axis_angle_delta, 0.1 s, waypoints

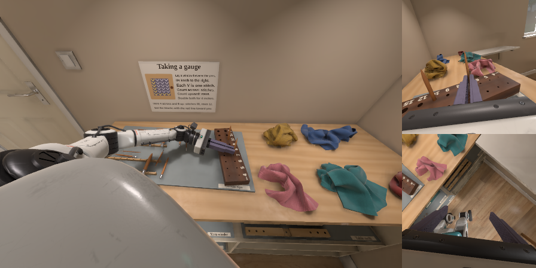R 274 -280 331, 15 3 -99, -29 -95 -8, 128. L 537 232 80, 46 -87 -17, -89 -47 0, 6. Base. Head 42 41. Camera 132 57 544, 56 51 -66, 67 -74 0

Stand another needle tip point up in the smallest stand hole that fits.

right position: -0.1 -0.1 0.0; rotation: -0.62 0.36 0.69 0.6
left position: 0.0 0.0 -0.7; rotation: 0.26 0.45 0.85 0.8; gripper: 0.0
base: 0.0 0.0 0.0
head: -0.1 0.0
